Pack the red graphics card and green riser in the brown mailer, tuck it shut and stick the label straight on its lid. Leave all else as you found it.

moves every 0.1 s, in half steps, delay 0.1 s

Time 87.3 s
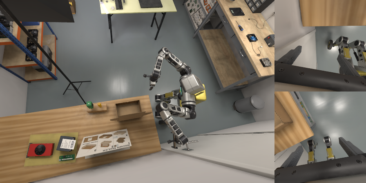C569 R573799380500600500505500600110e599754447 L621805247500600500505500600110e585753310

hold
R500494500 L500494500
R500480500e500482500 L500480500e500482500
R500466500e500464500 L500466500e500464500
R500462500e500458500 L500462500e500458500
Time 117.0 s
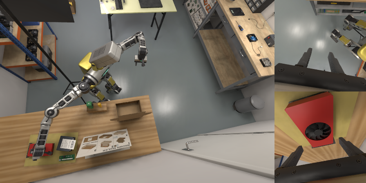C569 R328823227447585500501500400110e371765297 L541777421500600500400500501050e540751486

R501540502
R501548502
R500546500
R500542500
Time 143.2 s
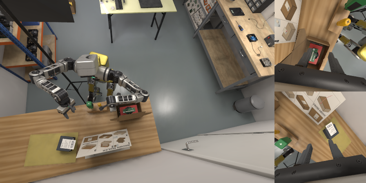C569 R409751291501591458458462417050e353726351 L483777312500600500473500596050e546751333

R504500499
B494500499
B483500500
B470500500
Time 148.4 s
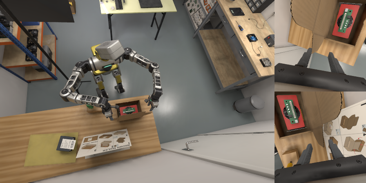C569 R483784294526591468518462409050e400747328 L566784313488592462480535591050e573756404

L502500489496502498500
hold
hold
R506516494 L499514491
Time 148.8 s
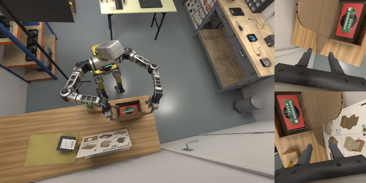C569 R483784294526591467518462409050e400747328 L567784311489591460482538591050e571757401

R509532489500500500497 L497532485500500500497
R513542487 L495542482
R513542487501500502482 L496540483501500502484e492512488
R509534499506502501500 L495532496506500501500e493506490
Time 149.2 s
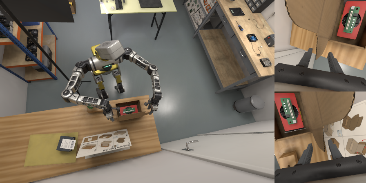C569 R485791292526591468518463409034e401749327 L566791307488591460482537591034e570759399

R503522512513502501481 L494522509511500502481e494498492
R498512526519500504500 L491514523519500504500e491494490
R496508529522498504500 L493508529522500504500
R496504519514498503500 L496502519514500503500
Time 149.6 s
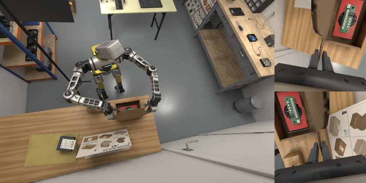C569 R486796295524595478518473405012e403751326 L565796310486595470481527595012e569759397

R499500506506500501500 L500500507506500501500
hold
R500500500500500500488 L500500500500500500488
hold
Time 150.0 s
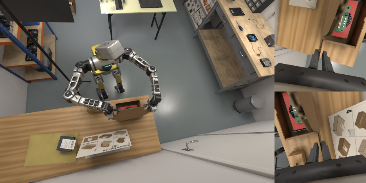C569 R486796296523596482519478404012e404752326 L565796312485596475481523596012e568759396

hold
hold
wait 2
R500502507499520496500 L497502507499480503500
R500504514502540492500 L495504513498460508500
